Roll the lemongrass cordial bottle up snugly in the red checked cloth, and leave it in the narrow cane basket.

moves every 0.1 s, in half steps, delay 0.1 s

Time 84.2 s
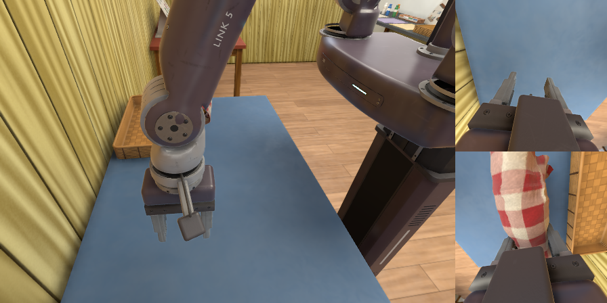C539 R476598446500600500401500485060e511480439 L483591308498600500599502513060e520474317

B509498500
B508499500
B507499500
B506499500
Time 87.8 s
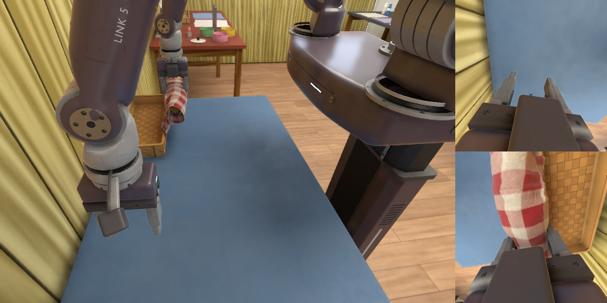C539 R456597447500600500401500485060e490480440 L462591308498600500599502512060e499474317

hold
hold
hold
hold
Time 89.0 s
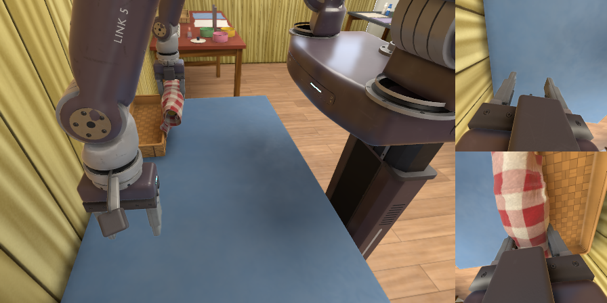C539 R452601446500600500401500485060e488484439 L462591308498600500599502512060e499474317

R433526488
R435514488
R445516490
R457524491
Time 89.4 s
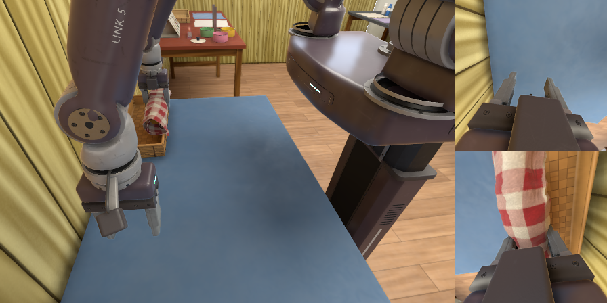C539 R437607444501600500401501485059e482497437 L462591308498600500599502512060e499474317

R467530493
R473532494
R475530495
R475526495
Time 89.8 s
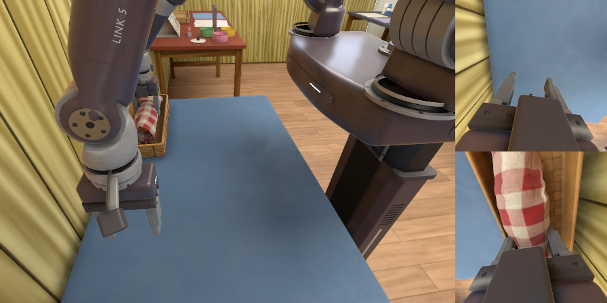C539 R429615443500600500401500485059e480509436 L462591308498600500599502512060e499474317

R482522496
R494518499
R500508500
R504506499
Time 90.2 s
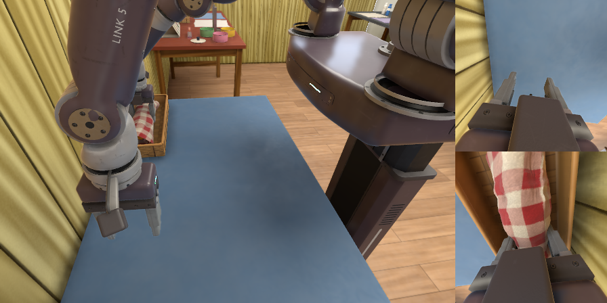C539 R425620442500600500401500485059e479519435 L462591308498600500599502512060e499474317

hold
hold
R500496500500500500500
R502496500
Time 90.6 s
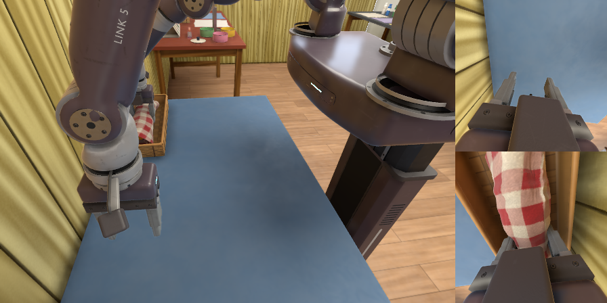C539 R424620442499600501401499485059e479520435 L463591308498600500599502512060e499474317

R502498500
hold
R504494501
hold
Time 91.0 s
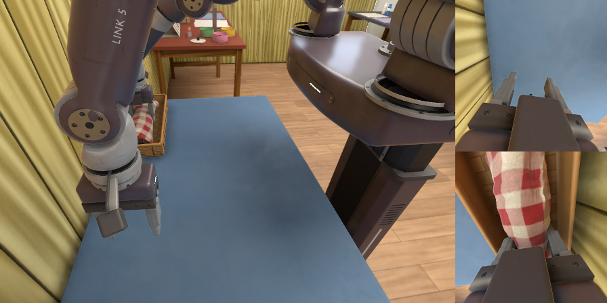C539 R424620442499600501401499485059e479519435 L462591308498600500599502512060e499474317

hold
hold
hold
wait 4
R504500499500500500515
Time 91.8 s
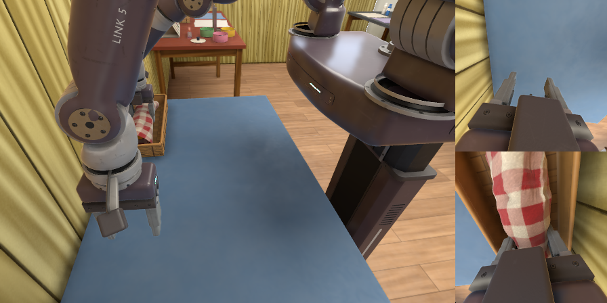C539 R424620443499600501401499485059e479519435 L462591308498600500599502512060e499474317

R505504497
R507506497498500500500
R504504499
hold
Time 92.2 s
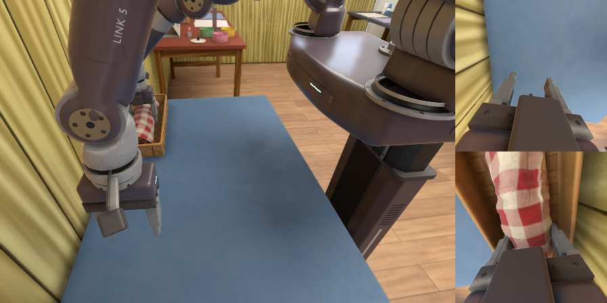C539 R425621442499600500401499485074e479520435 L462591308498600500599502512060e499474317

R502496498
R504486499
R504466501
R504444501
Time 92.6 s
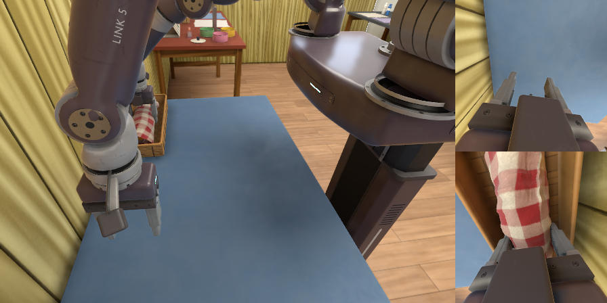C539 R425620442500600500401499485074e479519436 L462591308498600500599502512060e499474317

R504426499
R510416500
R522416503
R538418504
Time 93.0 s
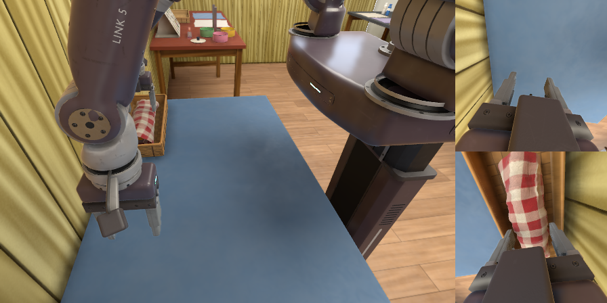C539 R425606442499600500401499485074e480504436 L462591308498600500599502512060e499474317

R556422508
R561432509
R554450508
R536468504
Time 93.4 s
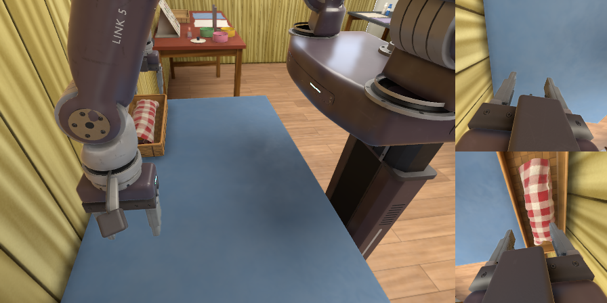C539 R435590444498600500401498485074e486484436 L462591308498600500599502512060e499474317

R518484502
hold
hold
hold
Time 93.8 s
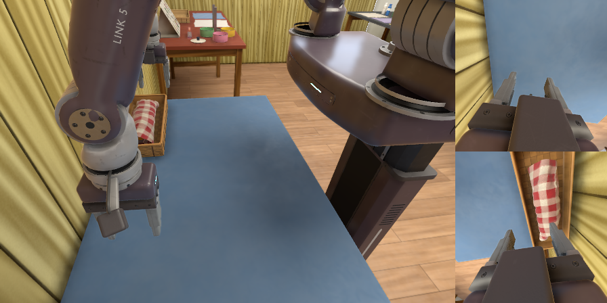C539 R440586444499600500401499485074e488479437 L462591308498600500599502512060e499474317

hold
hold
hold
hold
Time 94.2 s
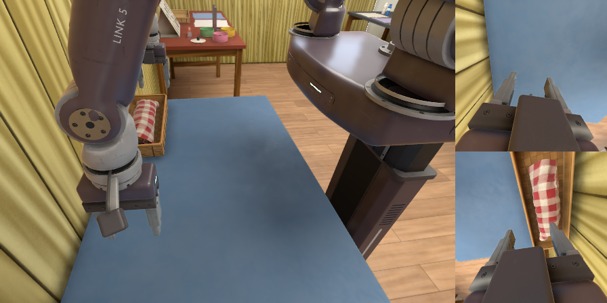C539 R440586444499600500401499485074e488479437 L462591308498600500599502512060e499474317

hold
hold
hold
hold
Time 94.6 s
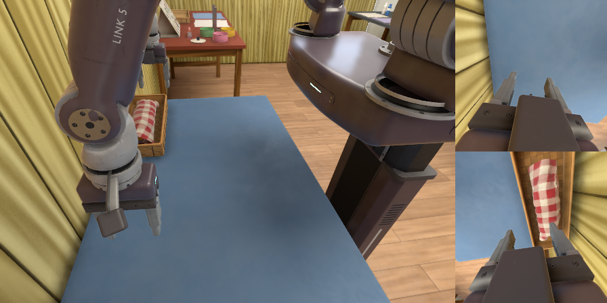C539 R440586444499600500401499485074e488479437 L462591308498600500599502512060e499474317

done
